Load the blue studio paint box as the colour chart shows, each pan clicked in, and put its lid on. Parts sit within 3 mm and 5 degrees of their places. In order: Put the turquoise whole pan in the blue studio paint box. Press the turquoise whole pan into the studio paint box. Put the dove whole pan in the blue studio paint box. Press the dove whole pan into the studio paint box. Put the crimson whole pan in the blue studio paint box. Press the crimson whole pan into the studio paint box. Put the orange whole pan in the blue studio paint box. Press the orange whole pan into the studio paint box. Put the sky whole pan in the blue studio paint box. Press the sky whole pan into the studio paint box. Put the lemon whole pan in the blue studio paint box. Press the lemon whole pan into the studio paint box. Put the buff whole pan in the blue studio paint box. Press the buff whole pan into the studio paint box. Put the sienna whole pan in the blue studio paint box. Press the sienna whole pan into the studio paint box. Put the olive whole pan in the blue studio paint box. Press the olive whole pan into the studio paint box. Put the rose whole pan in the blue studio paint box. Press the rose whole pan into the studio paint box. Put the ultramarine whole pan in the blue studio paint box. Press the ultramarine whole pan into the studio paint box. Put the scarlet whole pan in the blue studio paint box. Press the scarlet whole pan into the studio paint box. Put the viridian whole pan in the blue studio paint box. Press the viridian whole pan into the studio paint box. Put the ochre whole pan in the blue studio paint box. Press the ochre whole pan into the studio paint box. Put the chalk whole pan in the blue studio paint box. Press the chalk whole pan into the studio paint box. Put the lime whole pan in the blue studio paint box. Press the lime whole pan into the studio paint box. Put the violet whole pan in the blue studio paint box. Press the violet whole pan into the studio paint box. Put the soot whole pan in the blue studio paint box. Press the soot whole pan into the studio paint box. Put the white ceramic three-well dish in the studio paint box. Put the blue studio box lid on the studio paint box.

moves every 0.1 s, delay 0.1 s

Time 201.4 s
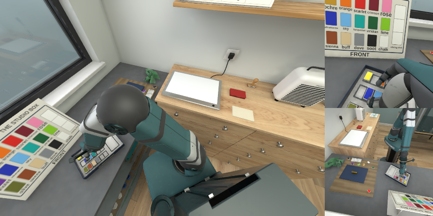C554 R392664290473587458433514573012t515528624i515567625m506544572e481547285

R491498565504507498500t500495501
R491499566504507499500
R491500566504507498500
R491500567504506498500
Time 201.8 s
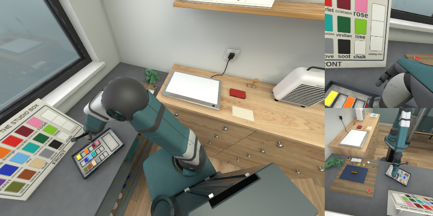C554 R388663315471589465441513580017t515524624i515570625m506543574e479550294

R491500567504506498500
R491500567504505499500
R491500567504505499500
R491500567503505498500
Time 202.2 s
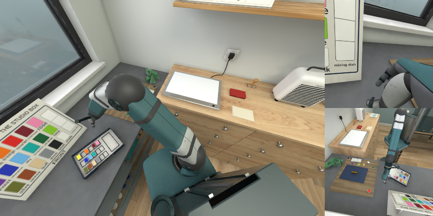C554 R383663342472591471448510585018t515524624i515570625m506543574e475557305

R491500566503504498500
R492500564503503498500
R493501558503503499500
R494502549503502500500
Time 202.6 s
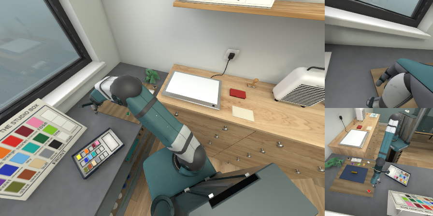C554 R380663368474593476453509588018t515524624i515570625m506543574e472568316

R496506536502502500500
R497509525502501500500
R499508513
hold
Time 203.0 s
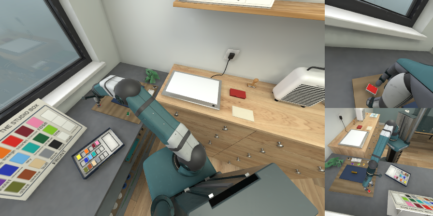C554 R378666381474594479454507589018t515524624i515570625m506543574e470575321

hold
hold
R494506502
R488513504500499500500
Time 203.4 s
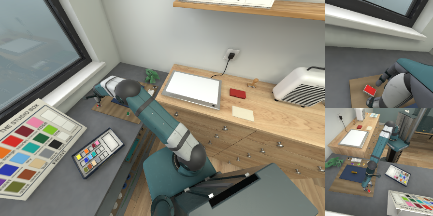C554 R378667382474594479454507589018t515524624i515570625m506543574e469576321

R490518503
R495516502t500506500i500495500
R500509500i500491500
Ri500496500
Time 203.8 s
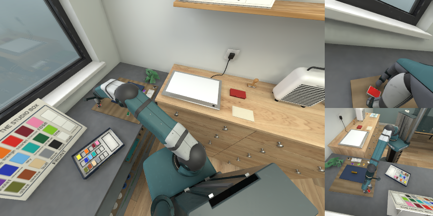C554 R374673383474594479454507588014t515526625i515568625m506543574e467582323

R500500500t500505500i500495500
Rt500501500i500499500
Rm500500499
Rt500501500i500499500m499500500
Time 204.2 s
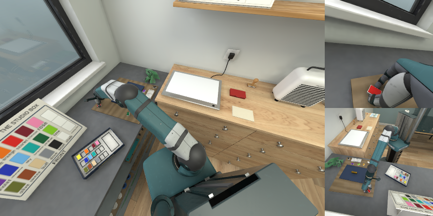C554 R374673383474594479454507588008t515530625i515563625m506543574e467582323

Rm500500499
R500500500500498499500
R499499500504490493500t500502499i500498499m500500499
R497499499508480488500
R496499498511474486500
R496500498512472486500
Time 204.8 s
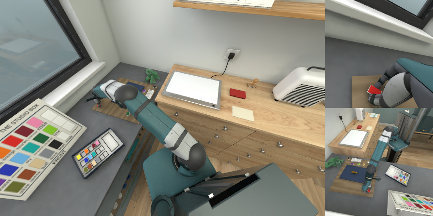C554 R374673383485597482443506582007t516531624i515562625m506544573e466584323

R497499497513472488500
R498500497514472489500
R498500496515472491500
R499501496516472492500
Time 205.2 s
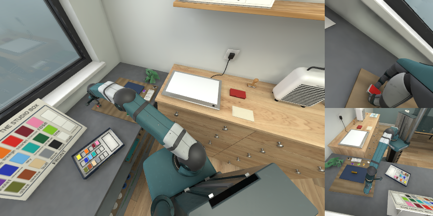C554 R374673382507600499416507555007t516531624i515562625m506544573e464587322

R499501496517473494500
R500501496518473495500
R501501495520474496500
R502501495521475498500
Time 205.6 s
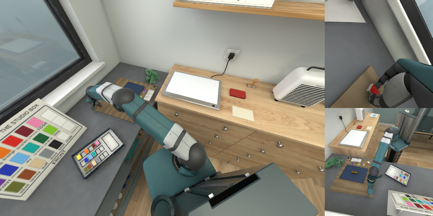C554 R374673382512596526402506521007t516531624i515562625m506544573e463585320

R502502495523477500500
R503503496525478501500
R503503496526480503500
R503503497525483504500i500499500
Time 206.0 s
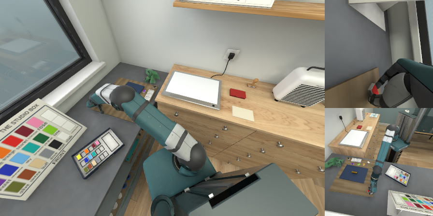C554 R374673381496579561401507485007t515531624i515562625m506544573e465577317

R502502498517490503500t500501500
R501501499t500499500i500501500
Rt500497500i500503500
R501500500500500500500
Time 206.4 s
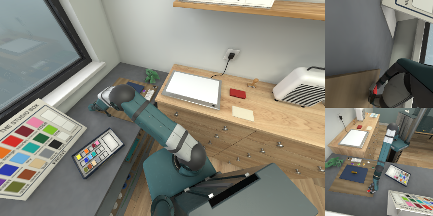C554 R374674381485565574404507475007t515531624i515563625m506544573e465577316

hold
Rt500498500i500502500m500500501
hold
R499499500498501500500t500494500i500506500
R498494502489506498500t500491500i500509500
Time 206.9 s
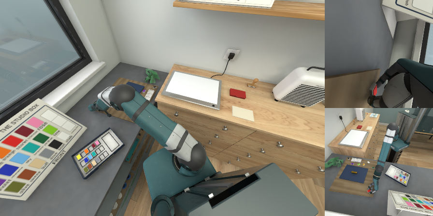C554 R374674381485565574404507475012t515528624i516566625m506544574e465577316

R498489503480513496500
R498487503475518496500
R498490502475520498500
R498493502476522500500
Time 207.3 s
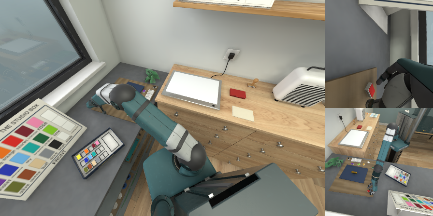C554 R374670381500584555401506491025t515519624i516575625m506544574e465578317

R499494502478524502500
R500495502479525503500
R500496501481525505500
R501497501483526507500
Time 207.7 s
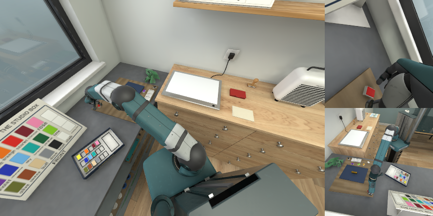C554 R374669381511596524403505523025t515519624i516575625m506544574e465582319

R502497501484526508500
R502496501485526509500
R502497500485526511500
R503498500486527512500
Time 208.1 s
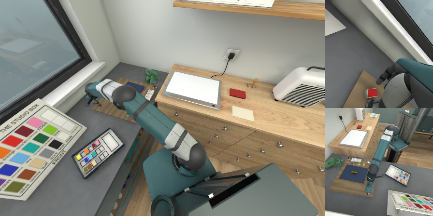C554 R374668380503600499417503556025t515519624i516575625m506544574e466580320

R505499499487526514500
R505499499488525515500
R505499498489525517500
R505499498490524519500
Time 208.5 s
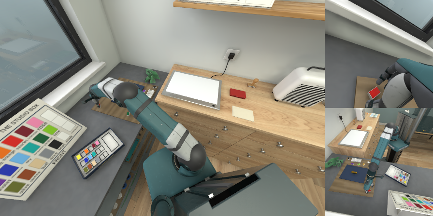C554 R375667379480597484443502582025t515519624i516575625m506544574e469575320

R506500498491522521500
R506501498492521523500
R505501497493518523500
R503501498495511515500
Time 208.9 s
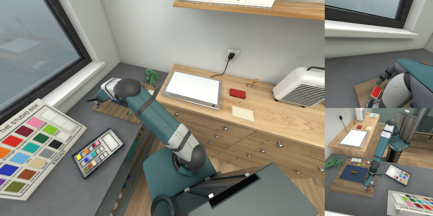C554 R376666378451586483467500594025t515519624i516575625m506544574e471571319

hold
hold
hold
R499506508501500498500
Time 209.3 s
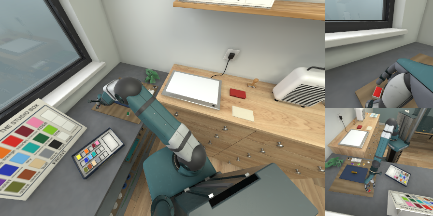C554 R376666378439577485477500597025t515519624i516575625m506544574e471570318

R497512515501500497500
R497517514
R498516507t500505500i499495500
R500510502i499491500
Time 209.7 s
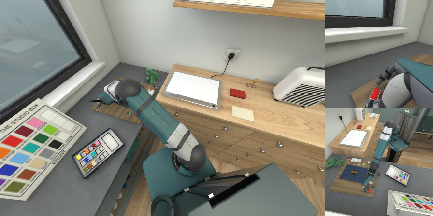C554 R375672382441579485476500597025t515519624i516575625m506544574e469576321

Ri500496500
Rt500504500i500495500
Ri500497500
Rt500503500
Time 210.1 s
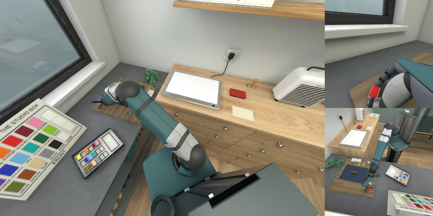C554 R375673382441579486476500597016t515525624i515568626m506544574e469577322

Rt500499500i500499500
hold
R500500500501499498500m500500499
R498500500503492490500t500501500i500498500
R496500501506486483500
R497500501505488486500
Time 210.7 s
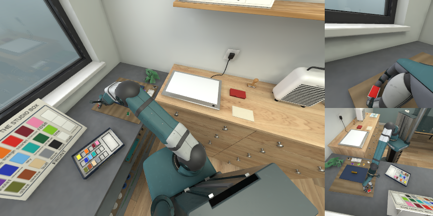C554 R375673382449584484470500595017t515524624i515567626m506543573e468578322

R499501500502494493500t500502500
hold
hold
Rt499503500i500496499
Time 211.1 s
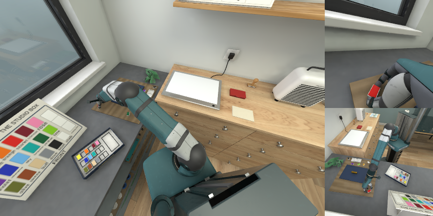C554 R375674382459590483462500592016t516524624i515567626m506543573e468578322

R500500500t500506499i501493498m500500497
R501495500
R500488500t499507498i501492498m500500497
R500483500i501494499m500500497
R500483500t500505499i501496499m500500497
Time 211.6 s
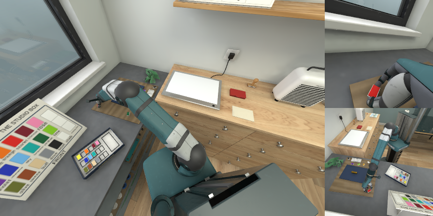C554 R375671382459590483462500593015t515525624i515566625m506544570e469577321

R500489500i500496499
hold
R500499500
hold
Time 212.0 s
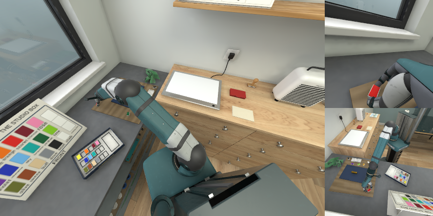C554 R375667382459589483462500593015t515525624i515566625m506544567e470575321

R501498499
R502494490500499500500
R504490478500498500500
R507491461500496500500
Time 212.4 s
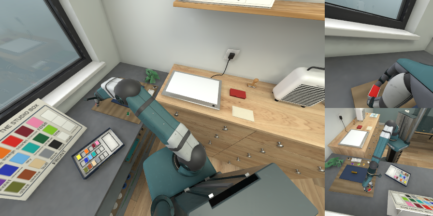C554 R375666380459589483461500592015t515525624i515566625m506544567e470573320

R509495447500494500500
R510499437500492500500
R511500433500491500500
R511500432499491499500
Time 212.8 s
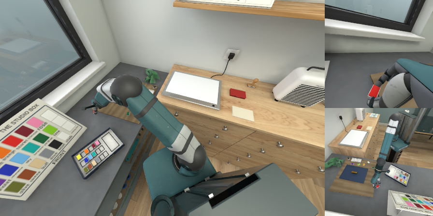C554 R379664358460589480453499588015t515525624i515566625m506544567e473563311

R511500432499491499500i501494499m500500501
R510500431499490500500t501506499m500501500
R510500431500489500500t501507499i501493499m500501499
R510501431499489500500m500501498
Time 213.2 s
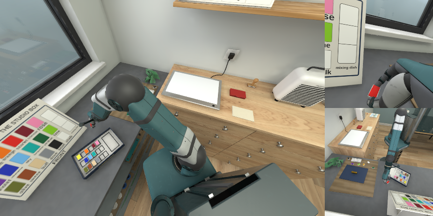C554 R385664328463589474441499580015t515525624i515566625m506544567e477553298

R510501432499489500500
R508502440499490500500m500500499
R506504452500491500500m500500499
R504511466499494499500
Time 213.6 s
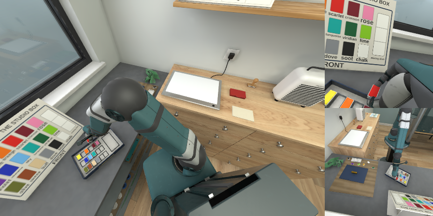C554 R388665305467589469430499572015t515525624i515566626m506544565e479549289

R502516478499496499500t501505499i501495499
R501513488t500504499m500500501
Rm500500502
Ri500496499m500499503
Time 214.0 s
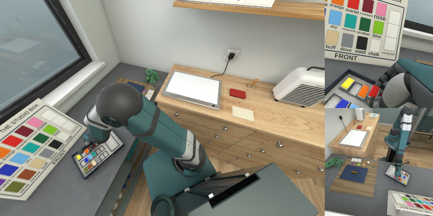C554 R389669299469589467428500569015t515525624i515566626m506544565e477551288

hold
R500501500
R500505500
R500509500500499500500
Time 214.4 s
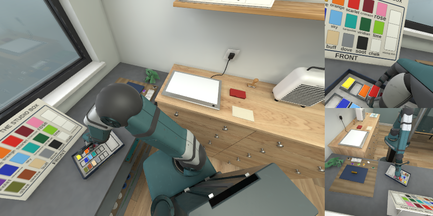C554 R389669299469589467428500569015t515525624i515566626m507543568e476551288

R500509500
R500507500
R500503500500500500500
hold
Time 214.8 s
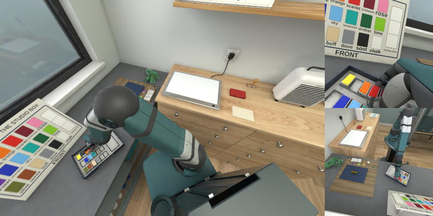C554 R389673299469589468427500569015t515525624i515567626m507543568e474553288

hold
Rt500502500i500498500
Rt501500500i500499500
R501500500t500498500i500502500
Rt500496500i500504500
Rt500497500i500503500
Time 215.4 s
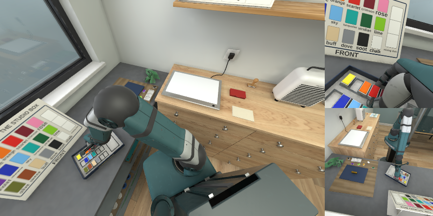C554 R389673299469590467427500569018t515523624i515568626m507543568e474553288

Rt500499500
Ri500502500
Ri500503500
hold
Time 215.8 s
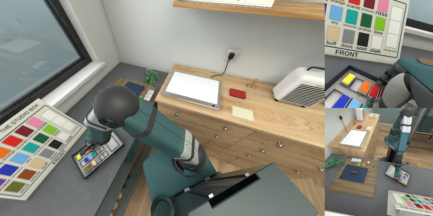C554 R389673299469590468427500569018t515523624i515569626m507543568e474553288

Ri499504500
R501495499500500499500
R502487497500499497500
R505484494499499492500
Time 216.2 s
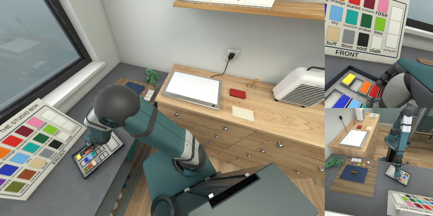C554 R390672299470590467427501569020t515523624i515571625m507543568e475552288

R509488489497498486500m500500503
R509496489497498486500i500499500m500500505
R504502494499498491500m500500505
R500506499500499497500m500500502
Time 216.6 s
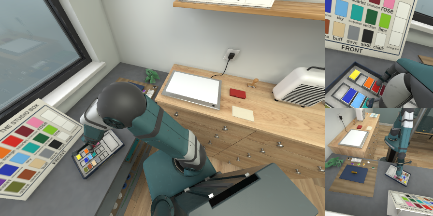C554 R393668295487592464427515566020t515522624i514572626m507543572e479549286

R499508501m500500502
R500509501
R500512500i500501500
R500512499
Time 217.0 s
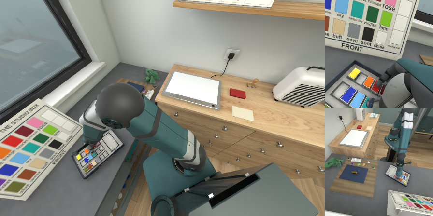C554 R392670296486592465426514566018t515522624i515568624m507543574e477550287

Ri500504501
Ri499506502
Ri499507502
Ri498508502
R503503497i498510502
R504492498499501498500
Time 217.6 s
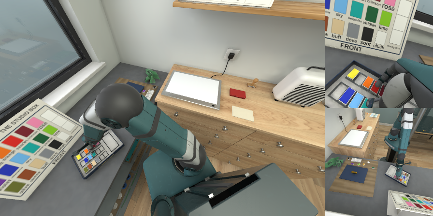C554 R392670296485592465426514566017t515522624i516566624m507543574e477550287

R509484508498505500500t500496500i498515502
R518482524498510504500i499508500
R528487537498515506500i500500499
R535494546497518508500i501495499
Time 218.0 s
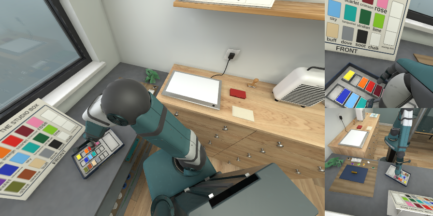C554 R396665300482592464431514571027t515520624i514580626m507543574e483546287

R539498551498520509500
R541500553498521510500
R541501554498522511500
R541502554499522512500
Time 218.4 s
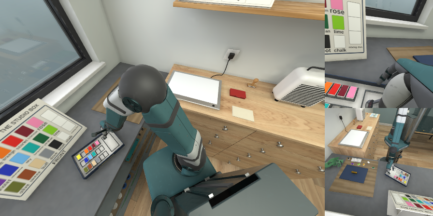C554 R410663319461587468451510587026t515519624i515575625m507543574e491542293

R541503554500522513500
R541503553501522513500
R539503549501521513500
R534503544502518512500
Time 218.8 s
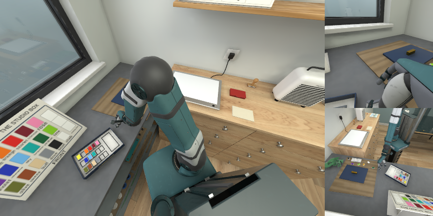C554 R425663340439578483478504597026t515518624i515575625m507543574e495543301

R527506535502514510500
R520510525502510507500
R513510516501506505500
R506506508501503502500
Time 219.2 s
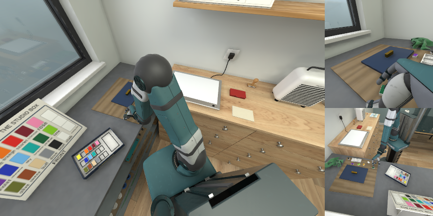C554 R436666355426568499499501600026t515518624i515575625m507543574e493548311

hold
hold
hold
hold
R500503508500500497500
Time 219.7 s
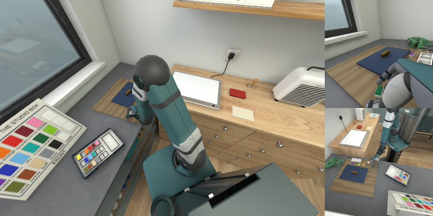C554 R437667356426567500500500600026t515518624i515575625m507543574e493549312

R499506515500499493500
R499509516500499493500
R500510511500499495500
R501512506
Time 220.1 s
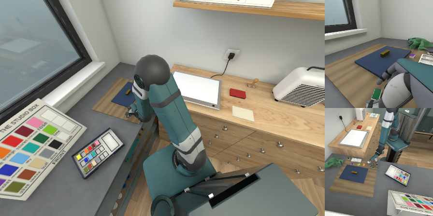C554 R437670361431572499499500600026t515518624i515575625m507543574e493550315

R501511502t500505500i500495500
R501507501
Ri500495500
Rt500504500i500495500
